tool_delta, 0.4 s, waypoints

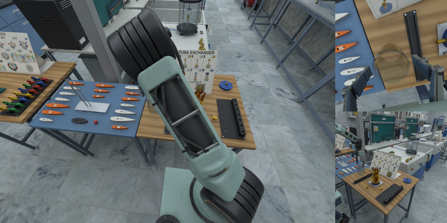R -88 563 528, 0 100 0, 99 0 -11, 112. Base. Camera 704, 0 81 59, 100 0 0

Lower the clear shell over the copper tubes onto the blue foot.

R500500499500500500467
